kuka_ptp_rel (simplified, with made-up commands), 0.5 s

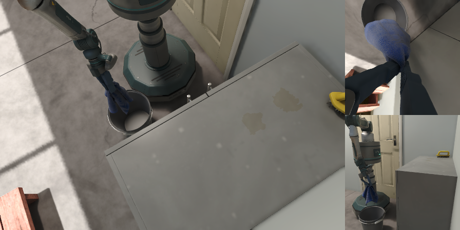R joints 67 83 110 138 37 -149, 291 -351 588, 47 -7 -88, 76 53 37, 5. Torso joints 245. Camera 874 -280 1498, -33 11 -94, 50 86 -7

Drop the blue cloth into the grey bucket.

PTP_REL {A1 0.08, A2 16.00, A3 -18.26, A4 -2.39, A5 -1.63, A6 3.09}
GRIP(0.0)
